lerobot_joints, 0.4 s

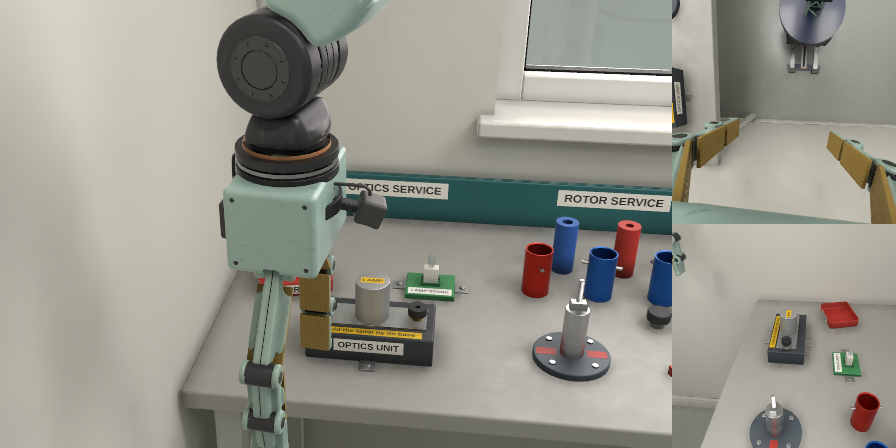R joints 15 32 111 0 37 -10, 709 -181 208, 0 0 -100, 9 100 0, 156. Torso joints 164. Base. Camera 572 499 745, 12 -88 -46, -99 -14 0
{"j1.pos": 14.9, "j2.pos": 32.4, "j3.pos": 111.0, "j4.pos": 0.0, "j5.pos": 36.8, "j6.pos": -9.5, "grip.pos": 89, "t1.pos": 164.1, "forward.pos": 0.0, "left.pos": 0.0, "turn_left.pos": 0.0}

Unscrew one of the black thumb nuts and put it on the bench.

{"j1.pos": 22.8, "j2.pos": 34.9, "j3.pos": 105.2, "j4.pos": -0.2, "j5.pos": 39.8, "j6.pos": -0.1, "grip.pos": 54, "t1.pos": 164.0, "forward.pos": -0.1, "left.pos": -0.1, "turn_left.pos": 0.0}
